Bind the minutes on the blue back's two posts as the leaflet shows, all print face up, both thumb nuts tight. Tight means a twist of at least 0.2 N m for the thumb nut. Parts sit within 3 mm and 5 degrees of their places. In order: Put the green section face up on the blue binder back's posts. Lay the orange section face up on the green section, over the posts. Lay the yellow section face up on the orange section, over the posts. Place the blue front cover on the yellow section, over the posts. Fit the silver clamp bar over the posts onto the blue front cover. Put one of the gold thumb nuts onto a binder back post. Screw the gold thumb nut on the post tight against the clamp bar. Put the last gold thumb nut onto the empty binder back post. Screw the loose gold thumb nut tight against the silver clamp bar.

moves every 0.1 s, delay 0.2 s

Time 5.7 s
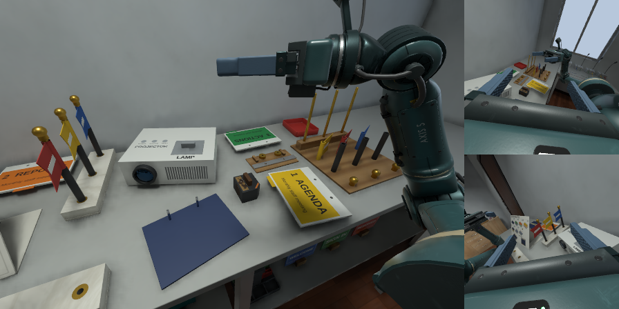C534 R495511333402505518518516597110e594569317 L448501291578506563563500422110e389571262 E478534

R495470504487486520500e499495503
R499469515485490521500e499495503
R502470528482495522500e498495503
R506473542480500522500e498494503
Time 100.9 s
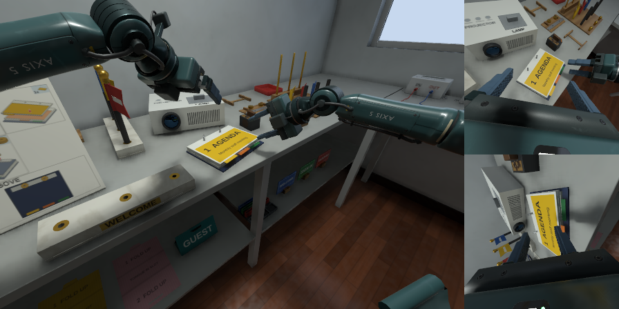C534 R516564389433557548546582467050e607537310 L477536371526564572594500466110e408516281 E480534

R501491498
R501497500
hold
hold
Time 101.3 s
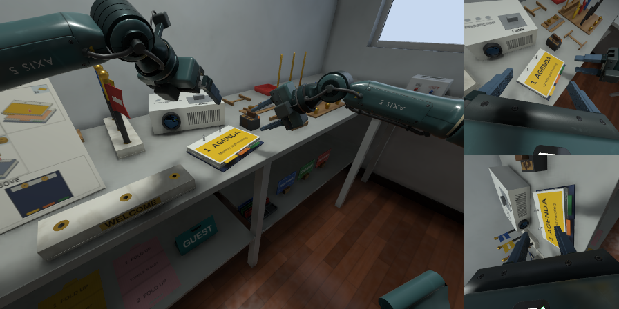C534 R517559388433557548546582466050e607536309 L477536371526564572594500466110e408516281 E480534

hold
B500501500
B499503499
B498505498
B497508496
B496511495
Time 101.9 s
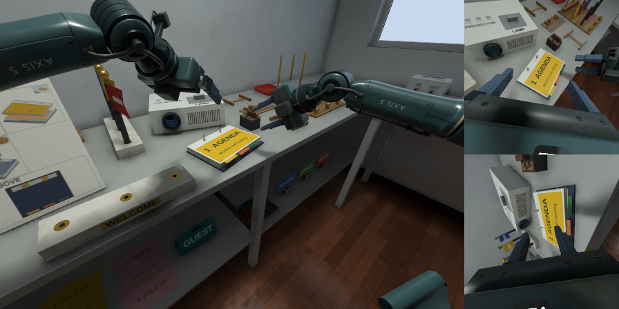C534 R517559388433557548546582466050e607536309 L477536371526564572594500466110e408516281 E480534

B495514494
B494516493
B493518492
B492521491
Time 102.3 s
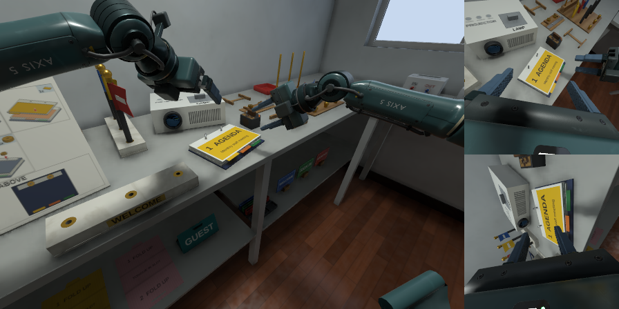C534 R517559388433557548546582466050e607536308 L477536371526564572594500466110e408516281 E480534

B491523490
B491525489
B490528488
B489530487
